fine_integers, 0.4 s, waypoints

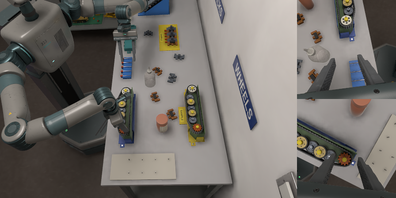R 663 -202 157, 10 11 -99, 73 -68 0, 60. L 477 164 175, 20 -38 -90, -89 -46 0, 60. Base. Camera 1045 -542 1122, -30 45 -84, 88 46 -6
66341,-20179,15714,-28170,-12316,-2030,6000,47730,16384,17492,24503,-14808,5467,6009,0,0,0

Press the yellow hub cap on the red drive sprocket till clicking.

69639,-18697,19766,-27220,-11914,-4635,6000,47828,16354,17407,24512,-14800,5455,6009,-16,2,0
